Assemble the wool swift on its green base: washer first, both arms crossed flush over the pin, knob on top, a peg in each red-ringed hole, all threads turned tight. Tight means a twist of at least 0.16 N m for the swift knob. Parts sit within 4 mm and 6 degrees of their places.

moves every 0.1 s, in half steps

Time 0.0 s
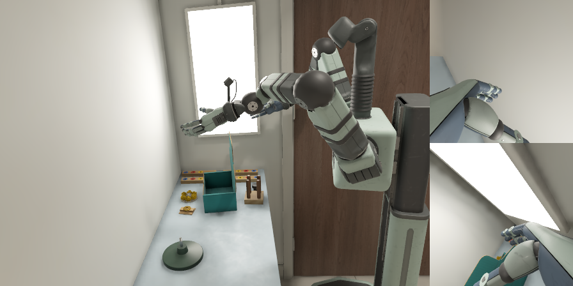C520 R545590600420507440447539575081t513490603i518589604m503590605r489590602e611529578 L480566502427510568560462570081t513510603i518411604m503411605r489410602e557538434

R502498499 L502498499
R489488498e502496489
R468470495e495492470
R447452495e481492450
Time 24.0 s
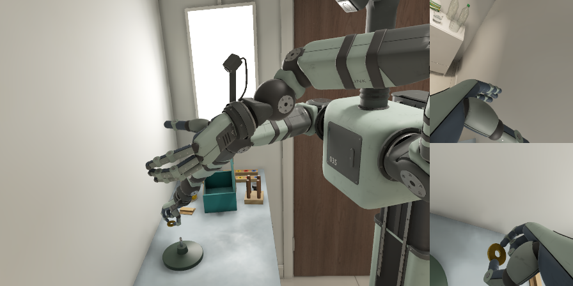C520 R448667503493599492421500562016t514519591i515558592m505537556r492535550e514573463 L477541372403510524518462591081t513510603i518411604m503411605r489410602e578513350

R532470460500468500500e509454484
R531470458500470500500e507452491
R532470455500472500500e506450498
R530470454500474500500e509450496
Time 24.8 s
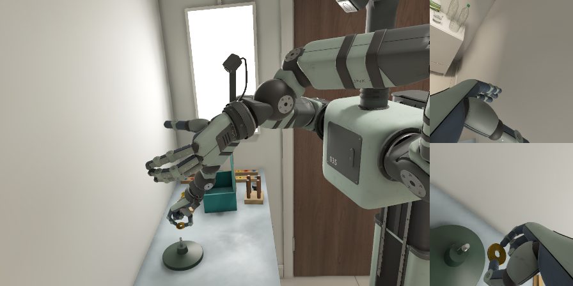C520 R460657484496599491405500533016t514519591i515558592m505537556r492535550e518554459 L477541372403510524518462591081t513510603i518411604m503411605r489410602e577513350

R520502462e504486500
R514504480e501494502
hold
hold
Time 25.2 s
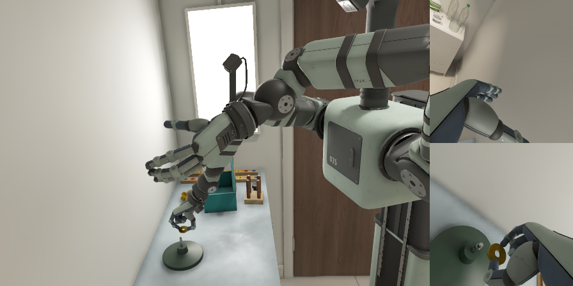C520 R462658480496599491405499532016t514519591i515558592m505537556r492535550e519551459 L477541372403510524518462591081t513510603i518411604m503411605r489410602e577513350

hold
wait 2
R501500497
R500500494497498499500e495498510
R499500492496498500500e492496518
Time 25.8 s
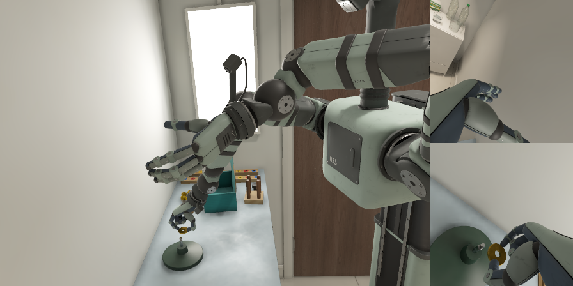C520 R462658479497599490405500532016t514519591i515558592m505537556r492535550e519551459 L477541372403510524518462591081t513510603i518411604m503411605r489410602e577513350

R497500493e492496518
R496500491496500501500e493498516
R496500491e492498518
R496500491496500501500e492498518
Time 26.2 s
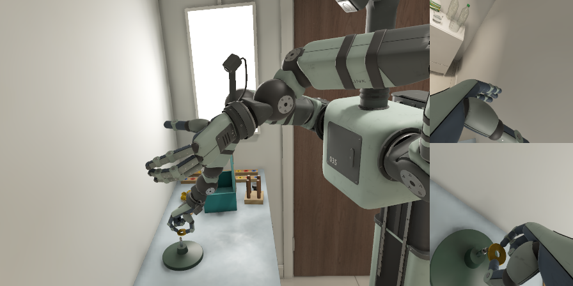C520 R460659477496599487405500532016t514519591i515558592m505537556r492535550e517550463 L477541372403510524518462591081t513510603i518411604m503411605r489410602e577513350

R499502492496500500500e493500516
R498502490496500500500e493502516
R498500490e493500516
R496500491496500501500e492500518
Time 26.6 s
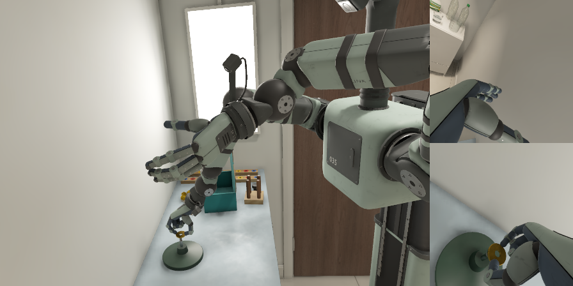C520 R460659475496599485405501532016t514519591i515558592m505537556r492535550e516549466 L477541372403510524518462591081t513510603i518411604m503411605r489410602e577513350

R500504494e492504518
R500508496497500499500
R501508497
R502510499
